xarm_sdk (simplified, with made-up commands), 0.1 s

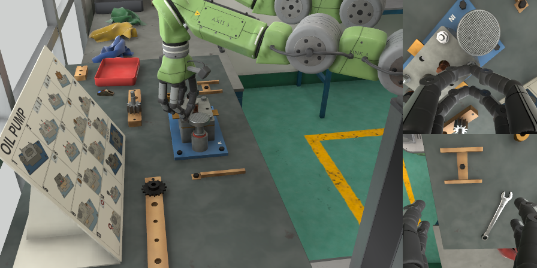R 445 -433 111, 0 0 -100, 100 1 0, 126, tips 18 -74 147, 18 74 146, -18 74 147, -18 -75 147. L 533 -76 90, -1 0 -100, 69 72 -1, 0, tips 18 7 145, 18 -7 146, -18 -6 146, -18 5 146. Base. Camera 584 834 606, -10 -84 -54, -99 12 -2
right.set_servo_cartesian([444.7, -433.0, 110.6, -179.8, 0.0, 90.5])
right.set_gripper_position(850)
right.move_thumb(18.4, -74.1, 146.8)
right.move_index(18.4, 73.9, 146.5)
right.move_middle(-18.4, 73.6, 146.6)
right.move_ring(-18.4, -74.5, 146.8)
left.set_servo_cartesian([533.1, -76.5, 90.4, -179.7, -0.2, 136.3])
left.set_gripper_position(0)
left.move_thumb(18.3, 7.4, 145.1)
left.move_index(18.4, -6.5, 146.0)
left.move_middle(-18.4, -5.8, 145.8)
left.move_ring(-18.4, 5.1, 145.8)
base.move(0.0, 0.0, 0.0)

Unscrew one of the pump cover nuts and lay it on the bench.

right.set_servo_cartesian([444.6, -432.5, 110.9, -179.8, 0.0, 90.5])
right.move_thumb(18.4, -74.3, 146.0)
right.move_index(18.4, 73.5, 146.7)
right.move_middle(-18.4, 74.5, 146.9)
right.move_ring(-18.4, -74.4, 146.9)
left.set_servo_cartesian([537.6, -68.2, 89.5, -180.2, 0.0, 162.3])
left.move_thumb(18.3, -2.6, 140.1)
left.move_index(18.4, 11.5, 137.0)
left.move_middle(-18.4, 12.2, 136.8)
left.move_ring(-18.4, -12.9, 136.8)
base.move(0.1, 0.1, 0.0)
